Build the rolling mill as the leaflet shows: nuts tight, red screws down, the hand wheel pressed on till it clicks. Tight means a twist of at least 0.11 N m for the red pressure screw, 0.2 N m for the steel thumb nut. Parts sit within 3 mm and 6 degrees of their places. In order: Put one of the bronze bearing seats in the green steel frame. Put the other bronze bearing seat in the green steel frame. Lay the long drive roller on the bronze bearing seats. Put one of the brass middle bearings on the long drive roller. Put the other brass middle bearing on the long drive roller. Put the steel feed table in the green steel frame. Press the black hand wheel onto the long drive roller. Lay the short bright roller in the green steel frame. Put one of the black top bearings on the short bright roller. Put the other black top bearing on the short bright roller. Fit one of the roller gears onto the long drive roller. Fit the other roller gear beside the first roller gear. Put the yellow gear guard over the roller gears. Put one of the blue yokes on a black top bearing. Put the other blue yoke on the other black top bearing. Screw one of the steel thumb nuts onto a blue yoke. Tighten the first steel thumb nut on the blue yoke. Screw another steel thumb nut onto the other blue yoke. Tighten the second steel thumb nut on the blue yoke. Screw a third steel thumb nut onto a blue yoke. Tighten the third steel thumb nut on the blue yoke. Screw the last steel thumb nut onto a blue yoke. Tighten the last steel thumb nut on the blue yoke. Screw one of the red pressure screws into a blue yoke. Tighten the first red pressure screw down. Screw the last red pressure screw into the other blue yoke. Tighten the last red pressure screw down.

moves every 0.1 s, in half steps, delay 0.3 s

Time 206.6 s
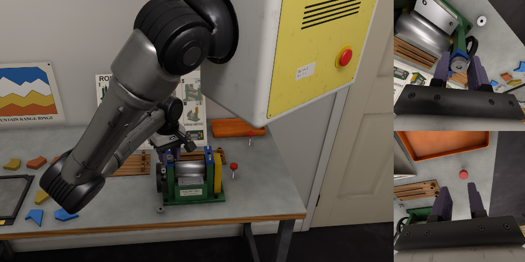C535 R551663530500600500600500509030e620575537 L479666448500600499421500439032e435623379

L502500501500392500500
L502500501502392501500e572528479
L500500500502392501500
L500500500500392500500
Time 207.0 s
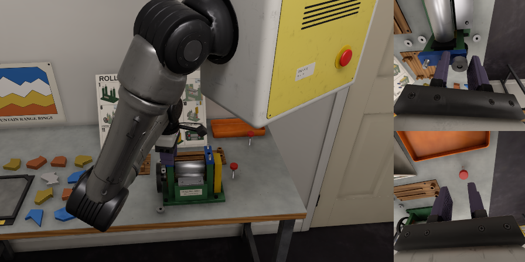C535 R551663530500600500600500509030e620575537 L479666448500600499482499402032e449631374

L501502498500392500500e591524491
L500502500499400502500
L500500500499438502500
hold
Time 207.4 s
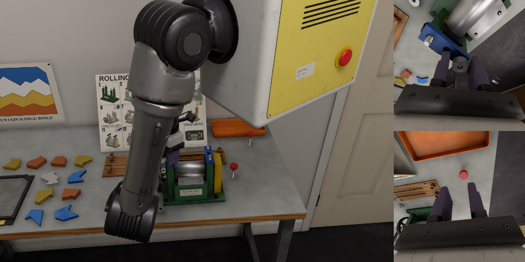C535 R551663530500600500600500509030e620575537 L479666448500600500561500420032e467637370

hold
hold
L501500503502500501468
hold
